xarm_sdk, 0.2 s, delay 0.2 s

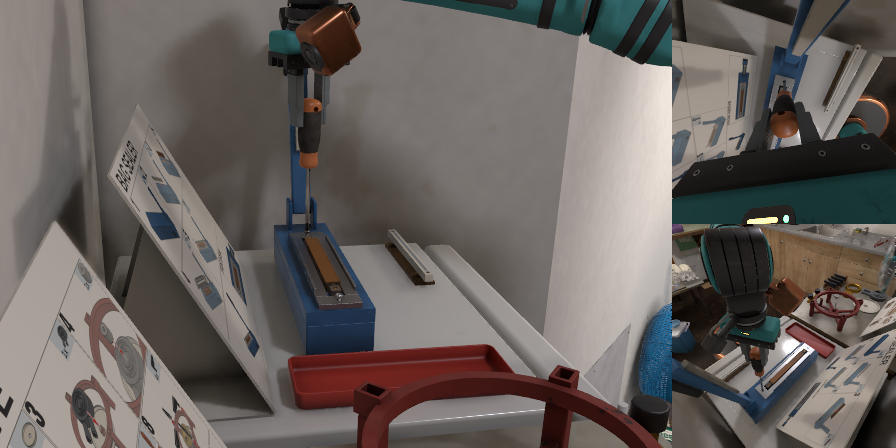R 649 -435 251, 0 -4 -100, -95 -32 1, 31. Camera 975 570 429, -33 -89 -31, -94 34 2
arm.set_servo_cartesian([648.7, -434.6, 251.4, 179.3, -2.2, -71.1])
arm.set_gripper_position(239)

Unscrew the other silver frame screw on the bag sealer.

arm.set_servo_cartesian([649.5, -434.0, 257.0, 178.9, -1.6, -66.8])
arm.set_gripper_position(167)
